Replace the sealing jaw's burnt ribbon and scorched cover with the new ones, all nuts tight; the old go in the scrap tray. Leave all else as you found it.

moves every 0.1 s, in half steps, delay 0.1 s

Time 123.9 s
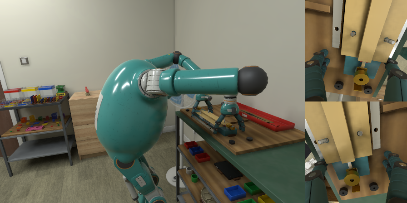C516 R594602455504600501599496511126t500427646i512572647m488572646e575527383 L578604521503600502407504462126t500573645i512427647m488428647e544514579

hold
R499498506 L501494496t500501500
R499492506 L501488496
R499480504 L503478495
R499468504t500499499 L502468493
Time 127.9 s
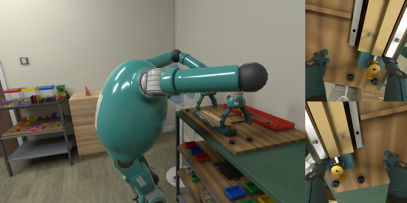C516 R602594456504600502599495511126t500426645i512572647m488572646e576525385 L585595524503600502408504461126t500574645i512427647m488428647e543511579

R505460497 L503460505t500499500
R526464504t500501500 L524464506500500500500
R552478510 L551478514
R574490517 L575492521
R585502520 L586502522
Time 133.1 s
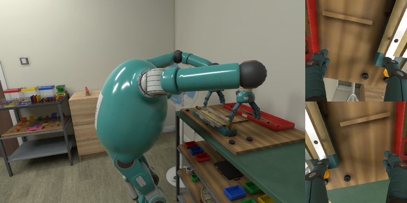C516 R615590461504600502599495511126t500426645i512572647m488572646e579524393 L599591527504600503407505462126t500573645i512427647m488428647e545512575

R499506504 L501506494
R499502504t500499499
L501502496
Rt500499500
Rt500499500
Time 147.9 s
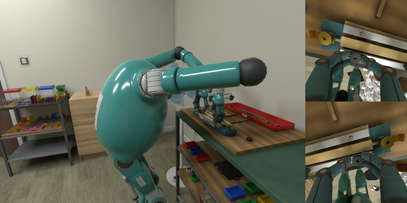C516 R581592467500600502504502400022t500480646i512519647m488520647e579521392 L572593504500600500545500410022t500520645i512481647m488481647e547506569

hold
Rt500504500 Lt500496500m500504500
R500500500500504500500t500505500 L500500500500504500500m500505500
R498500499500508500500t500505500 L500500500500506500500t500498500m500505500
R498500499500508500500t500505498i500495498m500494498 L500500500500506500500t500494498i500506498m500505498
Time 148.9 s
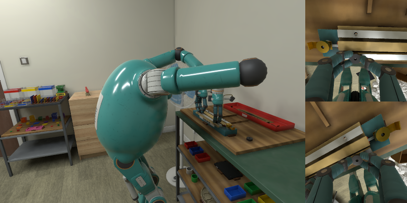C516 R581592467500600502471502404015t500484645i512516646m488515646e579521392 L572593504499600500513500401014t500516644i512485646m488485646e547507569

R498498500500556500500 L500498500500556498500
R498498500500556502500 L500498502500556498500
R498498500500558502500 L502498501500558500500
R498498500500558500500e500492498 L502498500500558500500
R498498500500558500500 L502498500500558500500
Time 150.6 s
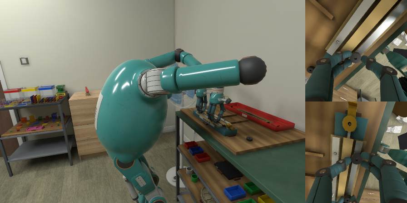C516 R581592467500600501412501453024t500479646i512520647m488519646e579520392 L572592504500600500439500421023t500521645i512481646m488482646e547510570

R503474495500472500500t500492500i500507500 L501474506t500507500m500489500
R524482472500464500500t500496500 L505482538m500495500
R545494442500462500500i500501500m500502500 L511494571
R560500424500464500500 L517502595
R564500418500464500500 L519502604i500499500
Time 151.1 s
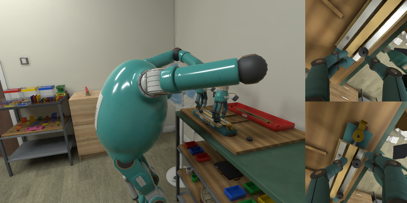C516 R586588460500600502427501432040t500471646i512528647m488527646e575518386 L573588512500600500439500421040t500529645i512473646m488471646e543508577

R567500414500464500500 L520500608e452500565
R567504414500464500500 L520502606e452500557
R564514418500462498500 L518512601e459510549
R555528431500462498500 L515528587e468518539
R531542459500462500500 L508542551e488522519
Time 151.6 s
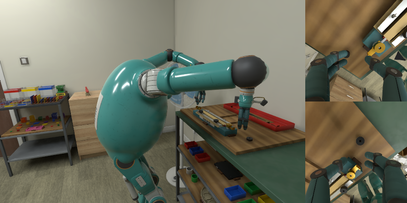C516 R606590436500600502457502410040t500471646i512528647m488527646e565520372 L579591544500600500439500421040t500529645i512472646m488471646e529511596

R511542487500464498500 L504542516
R500530500500478498500 L500528500
L500510498
hold
L500500500
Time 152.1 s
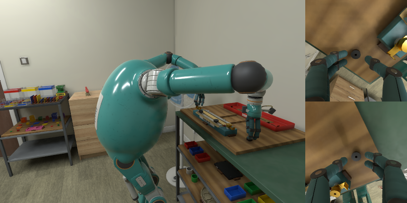C516 R609597432501600502476502403040t500471646i512528647m488527646e566522372 L579598548500600500439500421040t500529645i512472646m488471646e529514597

R500502500t500504500i500496500m500496500 L500502500t500496500i500504500m500504500
R500510502t500505500i500495500 L500510500
R500518502t500505500i500495500m500496500 L500518500t500496500i500504500m500504500
R500520502500496500500t500505500i500495500m500496500 L500520500500496500500t500496500i500504500m500504500
R500518500500494500500t500505500i500495500m500496500e503502503 L500520500500494500500t500496500i500504500m500504500
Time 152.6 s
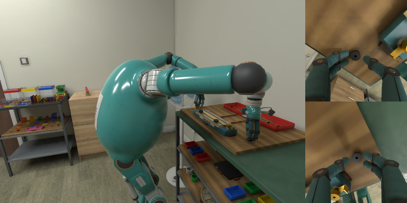C516 R609600433501600502476502403031t500476646i512523647m488524646e566523372 L579601548500600500439500421033t500525645i512476646m488475646e530515597

R500514500500492500500t500505500i500495500m500496500e503498505 L500516500500492500500t500496500i500504500m500504500
R500508500500492500500t500505500i500495500m500496500 L500508500500492500500t500496500i500504500m500504500
R500504500500492500500t500505500i500495500m500496500 L500504500500492500500t500496500i500504500m500504500
R500502500500492500500t500501500i500499500m500496500 L500502500500492500500t500496500i500504500m500504500
R500502500500492500500m500496501 L500500500500492500500t500496500i500504500m500504500
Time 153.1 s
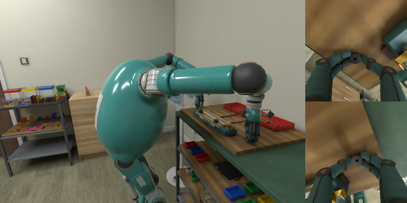C516 R609602433501600502485502401020t500481646i512518647m488518646e567523373 L579604548500600500446500416021t500519645i512481646m488481646e530517596

R500502500500492500500t500504499i500496499m500499500 L500498500500492500500t500501500i500499500m500504500
R500502500500494500500t500511496i500491497m500495498 L500500500500492500500m500504500
R500500500500494500500t500517494i500487496m500491496 L502500500500494500500t500496498i500503499m500502499
R500496500500492500500t500515494i500488496 L502494500500492500500t500488496i500508498m500505498
R500486500500486500500i500488496m500490496 L500486500500486500500
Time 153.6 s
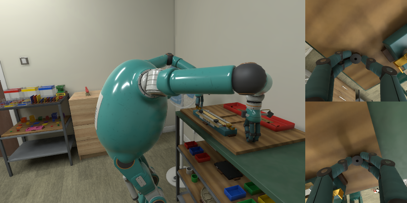C516 R609602433500600502491502400017t500484645i512517647m488517646e567524373 L579603548500600500451500413019t500519645i512482646m488484646e531517596

R500470500500458500500t500514494i500487495m500489496 L500470500500460500500t500492498i500506499
R498454500500430500500 L500454498500430500500t500492498i500508498m500506498
R498438507500416500500 L501440494500416500500t500490497i500509497m500508497e491462496
R494434518500414500500t500515493i500486495 L502434481500414500500t500488495i500510496m500509496e497458488
R481454550500414500500 L506454447500414500500t500487494i500511495m500510496e521470468
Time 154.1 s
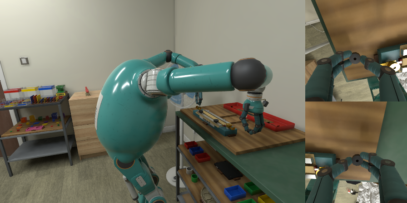C516 R608590434500600502544502410016t500484645i512517647m488517646e566520372 L580592547500600500504500400017t500517645i512482647m488483646e529511596

R469482582500414500500 L512482413500414502500t500485493i500512495m500511496e546480443
R464496597500414500500 L516494397500414502500t500486494e555486429
R462502598500414500500 L516500395500412500500i500512496e551488424
R464502595500414500500 L512504398500412498500e547488421
R465504591500416500500 L512504405500416498500e539488423
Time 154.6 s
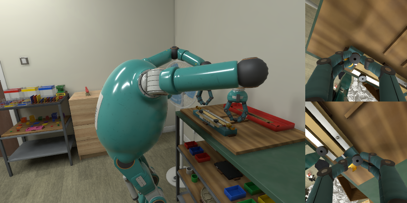C516 R598587459500600501598501480016t500484645i512517647m488517646e576521387 L583587519500600500581500442016t500516645i512483646m488484646e542504576

R473510568502432500500 L512510429500432500500
R481514542502452500500t500515494m500488495 L509514454498450500500
R490512519500474500500 L505512480498472500500
R497504505 L501504496
hold
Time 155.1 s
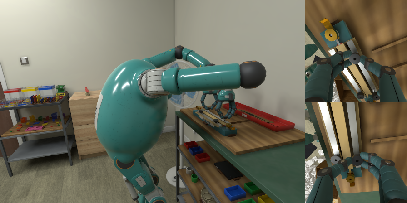C516 R594589470500600501598500519016t500484645i512517647m488517646e581524395 L585590508499600500597500477016t500516645i512483646m488484646e547505566

hold
R500502498
L502502500
R498504500 L502506500
R498508500500508500500 L500508500500506500500
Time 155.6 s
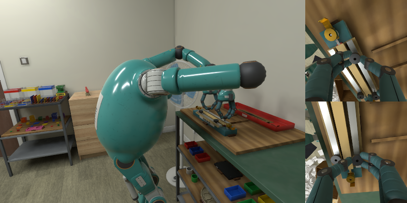C516 R593589470500600501598500518016t500484645i512517647m488517646e581524395 L585590508500600500597500477016t500516645i512483646m488484646e547505566

R500510500500548500500e500496502 L500510500500546500500
R500510502500590500500e500494502 L500510498500592500500
R500506502500610502500e500498502 L498506499500610500500
R500504502500614500500 L498502499500614498500
R500502502500614500500 L498502499500614498500
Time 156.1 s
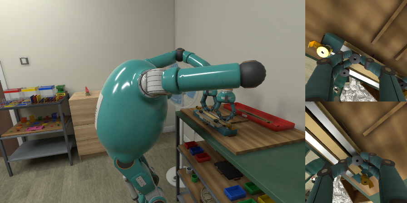C516 R593592470500600502582501443016t500484645i512517646m488516646e581524396 L585593508500600500552500415016t500516645i512483646m488484646e548510568

R500500502500604500500 L498502500500604500500e501510504
R500500500500566500500 L498500500500566500500
R500500500500524500500
hold
L500500500500500500500
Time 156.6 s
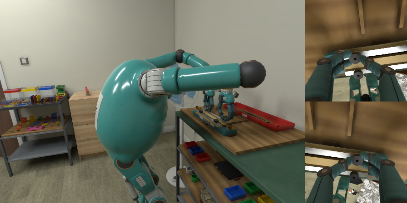C516 R594592470500600502544501410016t500484645i512517646m488517646e581524396 L585593508500600500504500400016t500516645i512483646m488484646e548511568

R502500500t500512496i500490497m500491497 L497500503t500489496i500509497m500508498
R524500496t500504499i500497499m500497499 L479498515t500496499i500503499m500503499
R544498495t500499500i500501500m500501500 L463498524t500501500i500499500m500499500
R532498515t500500499i500504501m500502500 L465500500
R493502531i500505501 L499500469
R453500509t500499499m500501500e500492502 L542500469t500501500m500497501
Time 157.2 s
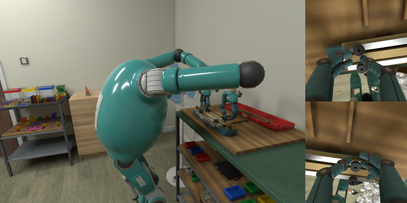C516 R598591473500600501544501410021t500482645i512517647m488523647e582524399 L580593507500600500504500400019t500517645i512479647m488484646e547510569

R431500478t500499500m500494499e486484468 L572498491
R457502457m500488498e481492455 L554500520i500509498
R498502457m500493499 L515500537t500501500i500504499m500507498
R545502489i500495499m500499500 L460504530i500501500m500505499
R566498527t500499500 L430496507t500501500m500501500
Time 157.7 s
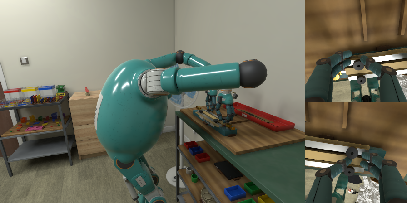C516 R591592465500600502545502411022t500479646i512520647m488516646e579523392 L589593511500600500505500400023t500521646i512482646m488481646e549513569

R550498543t500505499i500499500 L438502480t500494498
R500500541t500508498m500502500 L489502462t500492498
R453500511 L539500468t500497499i500499500
R430500476t500501500 L572498491t500499500
R455502458t500499500m500490498 L554500520t500501500i500508498
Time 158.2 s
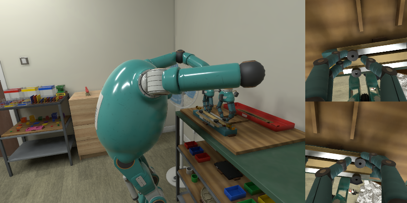C516 R592591471501600501544501410026t500481645i512525648m488523647e581523396 L587593506499600501505501400026t500519645i512478647m488475648e549513566

R496504458i500493498e482492461 L516500539e489496523
R547500489m500498500e497494497 L462500532m500505499
R568498525 L429498505i500500501m500501499
R548500544t500505499 L439504480t500494499
R500502541t500509498m500501500 L487502464t500492498
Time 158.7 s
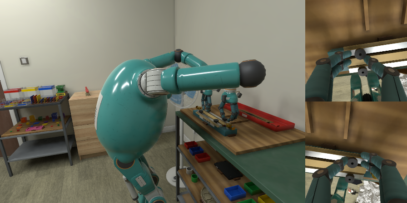C516 R598591470500600502545502411026t500475646i512519646m488518646e580523395 L580592510500600500504500400026t500524646i512481646m488482646e546511572

R453500511 L539500468t500497500m500500501
R431500478t500501500 L572500491t500499500i500502499
R457502457m500490498 L552500520i500508498
R498504457 L515500537t500501500m500507498
R545500489m500498500 L462502532m500505498
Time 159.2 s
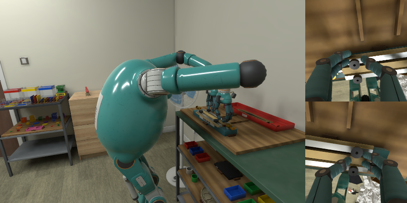C516 R590592467500600502545501410023t500480645i512521647m488519646e580523394 L590593509499600500504500400023t500519645i512481647m488479648e549513567

R566500527i500499500 L430502507i500500499m500501499
R550498543 L440504482t500495499i500499500
R500502541t500509498m500501500e516498539 L489502462t500492498i500499500
R453500511t500503499e501490504 L539500468t500497499e521504458
R430500476t500501500e488492468 L570500491t500499500i500502500
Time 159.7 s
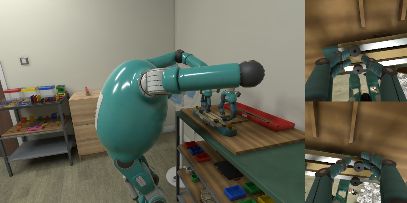C516 R595592473500600501545501410026t500481645i512519647m488527648e582523399 L583593506500600500505500400025t500520645i512474648m488481646e549512568

R457500457t500499500m500490498e480492453 L554498520i500508498
R498504457i500493498m500495499 L515500537m500508499
R545500489m500498500 L462500532i500501500
R566500525 L428502507m500502500
R550500543t500505499 L438504480
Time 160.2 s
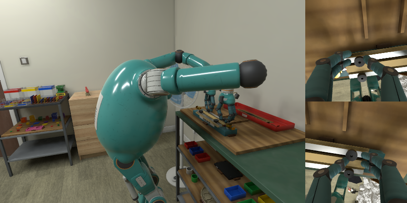C516 R594592467499600502545502411030t500472647i512519646m488519646e579523392 L585592510501600499504499400029t500527647i512481646m488481647e547512571

R502502543t500509498 L487502464t500492498m500499500
R453500511t500504499 L539500468t500498499
R430500476t500501500m500497499 L572500491
R455502458m500490498 L552500520i500508498
R498502459i500493499m500495499 L516500539m500508498
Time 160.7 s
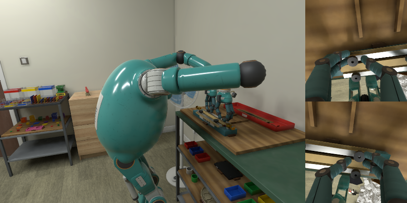C516 R589592468500600502545501411024t500480645i512523647m488520647e580523393 L590593508500600500504500400025t500520645i512480647m488477647e549514567

R547500491m500499500e498496499 L462500532i500501500e480484536
R566500525i500499500e515500535 L429500505m500502500e482476527
R550500543 L438504480t500494499
R502504541t500509498 L487504464t500492498
R456498513t500503499 L542498469t500498500
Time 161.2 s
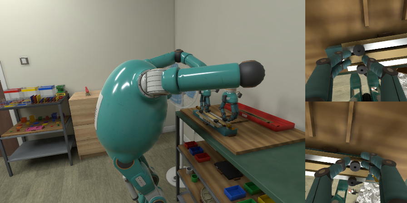C516 R598592472499600501545502411024t500479646i512519647m488520647e582524398 L580593508500600500504500400023t500521646i512481647m488481647e547511572

R431500478 L570500491
R455502458t500499500m500490497 L552500520i500508498
R493504454m500493498 L520498538m500507498
R544500487i500494499m500498500 L462502530
R566500525i500498499 L427502505i500501500
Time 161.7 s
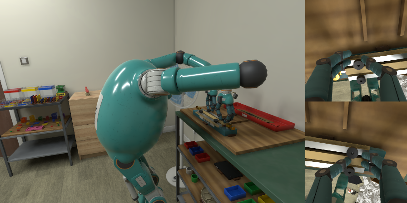C516 R592592466499600502545502411026t500476646i512520647m488518646e579523392 L588592511502600499505499400026t500524647i512481647m488481647e547513571

R550500543t500505499i500499500 L435506477i500499500e497484497
R502500543t500509498m500501500 L479504466t500492498i500499500
R476500512t500503500 L518498479t500497499
R470502478m500497499e490490478 L534500504t500499500i500502500
R476502477m500493498 L529500509i500506499
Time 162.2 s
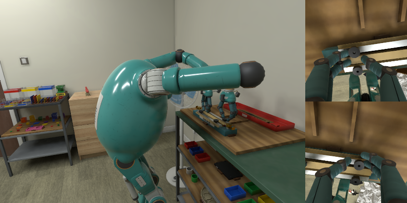C516 R595592471500600502545501411024t500480646i512519647m488523647e581524397 L584593507500600500505500400023t500520645i512478647m488481646e548512569

Li500505499
Rm500499500 Li500502499
hold
R500500500500502500500t500505499i500496500 Lt500495500i500504500m500504500
R500500500500504500500t500506500i500495500 L500500500500504500500t500494499
R500502500500506500500t500501500i500495500 L500500500500506500500t500499499i500499500m500504500
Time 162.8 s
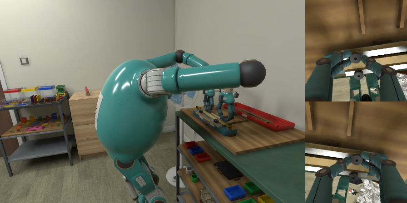C516 R594592470500600502544502410022t500480646i512518647m488519647e581523396 L585593508500600500504500400021t500519646i512481646m488482646e548512569

R500502500500508500500t500507497i500495498m500495498 L502500501500508500500t500493497i500505498m500504498
R500502498500512500500t500520491i500485494m500484495 L502502501500512500500t500480491i500515494m500514494
R500500498500528500500t500531483i500477489m500476490 L502500500500528500500t500469484i500523490m500521490
R500500500500546500500t500533481i500475488m500475489 L502500500502546500500t500473487i500518493m500518492
R500500500500554502500t500533481i500474488m500476489 L502498501502554500500t500472485i500520492m500521491
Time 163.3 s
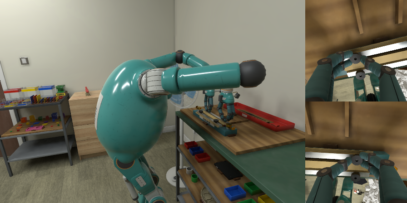C516 R594592470500600502527502404015t500484645i512515646m488516646e581523396 L585593508499600500486500401015t500516645i512484646m488485646e549513569

R500498498500556502500m500476489 L502498501500556500500t500469483i500522490m500523490
R500498498500556500500i500475488 L502498501500558498500t500468481i500524489m500524489
R498498500500556500500 L502498501500558498500
R498498500500558500500e500492502 L502498501500558500500
R498498500500560502500 L502498501500558500500e500500500
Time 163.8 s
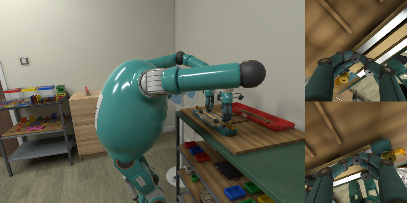C516 R594592470501600502476502403014t500484645i512515646m488516646e581523396 L585593508500600501439500421014t500516645i512484646m488485646e549515570

R498498500500558502500 L502498500500560498500
R498498500500554500500 L502498500500556498500
R498498500500536500500 L504498499500536500500
L504498499
hold
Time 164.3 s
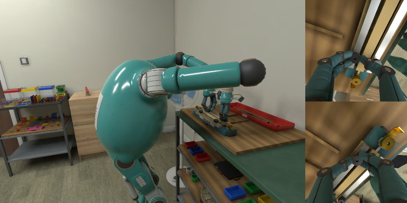C516 R594592470501600502440502420014t500484645i512514646m488516646e581522396 L584593508500600501413500450015t500516645i512484646m488485646e549516570

hold
Rt500517492i500488495m500487495 Lt500483492i500513495m500512495
R496496501t500499500i500499500m500499500 L504496499t500499500i500501500m500501500
Rt500498500i500501500m500501500 Lt500501500i500499500m500499500
Rt500498500i500503500m500502500 Lt500502500i500497500m500497500
R497496503t500498500i500504500m500503500 L501494498t500502499i500496500m500495500
R497492503t500493500i500510500m500508500 L501490498t500507499i500492500m500491500
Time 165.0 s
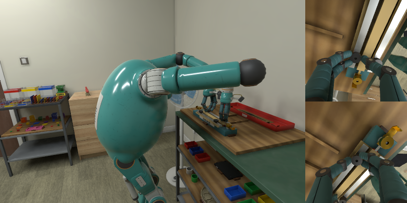C516 R594592470500600502439502421020t500480645i512516646m488519646e581522396 L585593508500600501412500452021t500520646i512482646m488483646e549516570

R499476502500492500500t500482500i500520500m500516500 L500476498500494500500t500517499i500484500m500481500
R500456500500482500500t500484500i500523499 L498458500500484500500t500516500
R498440492500470500500t500489500i500513500 L496442507500470500500t500511500i500489500m500488500
R497434480500458500500i500504500 L490434517500458500500t500504500m500496500
R497436453500452500500m500502500 L475434539500452500500
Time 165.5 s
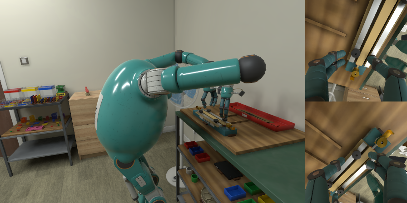C516 R594581469500600502453502412055t500464645i512538646m488534647e579517394 L584582509500600501422500438054t500536645i512466646m488465646e546509572

R495442429500452500500i500498500 L461440559500452500500e452450555
R494446423500454500500 L456448566500454500500
R494450425500452500500 L460452563500454500500
R496464441498452500500 L469464549500452502500
R498474457498456500500 L478474534500456502500
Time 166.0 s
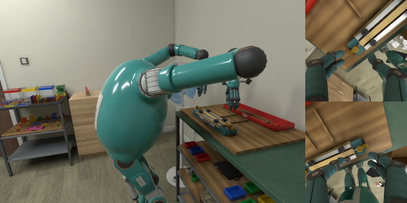C516 R593566450501600502497502400055t500463646i512536646m488535647e568511377 L574567524500600500457500410055t500537645i512465646m488465646e532498587

R499488478499472502500 L488488519500474502500
L498496507500490500500
R502500501500500500500
hold
R500500500
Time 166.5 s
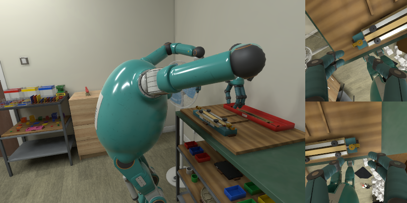C516 R592564446500600502514502401055t500463646i512536646m488535647e566511375 L572565528500600500473500404055t500537645i512465646m488465646e530497589

hold
hold
hold
hold
hold
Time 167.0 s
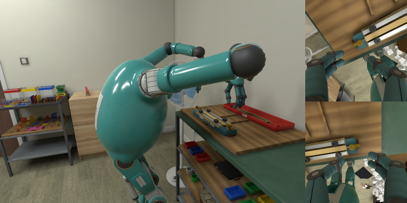C516 R592564446500600502514502401055t500463646i512536646m488535647e566511375 L572565528500600500473500404055t500537645i512465646m488465646e530497589

hold
hold
hold
hold
hold
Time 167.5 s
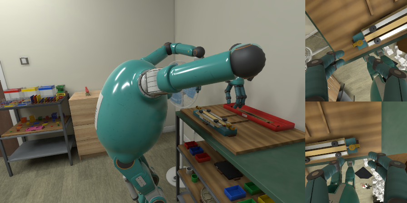C516 R592564446500600502514502401055t500463646i512536646m488535647e566511375 L572565528500600500473500404055t500537645i512465646m488465646e530497589

done
